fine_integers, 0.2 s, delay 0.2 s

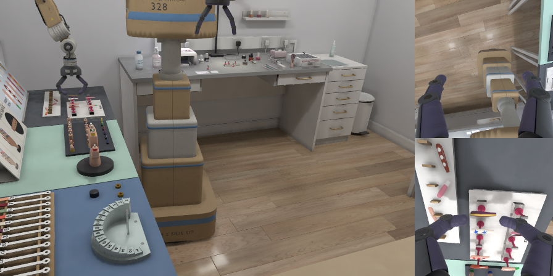R 58 -480 820, 1 -2 -100, -20 98 -3, 48, tips 0 -33 130, 0 32 131. L 386 135 1186, 0 0 -100, 0 -100 0, 126, tips 0 75 146, 0 -74 147. Base. Camera 1801 -176 1412, -88 19 -43, 18 98 5
5833,-47984,81958,-3108,31146,-403,4783,0,-3259,13019,0,3183,13075,38585,13514,118623,-31368,18,5,12610,0,7456,14602,0,-7402,14656,0,0,0

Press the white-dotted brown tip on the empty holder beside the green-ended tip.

6072,-49166,82023,-3044,31168,-285,4804,0,-3221,13019,0,3173,13085,38588,13508,118624,-31365,17,7,12610,0,7456,14602,0,-7402,14656,0,1,0
